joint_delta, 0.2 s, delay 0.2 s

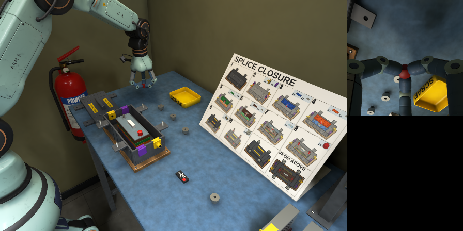R joints -20 32 85 -3 55 22, 516 188 89, 0 0 -100, 100 0 0, 10, tips 0 -14 132, 11 6 132, -11 7 132. Torso joints 259. Base. Camera 121 -600 581, 46 66 -60, 81 -59 -2

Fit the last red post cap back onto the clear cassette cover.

R540356701505445460490t500510494i485492489m514491489 B500500500
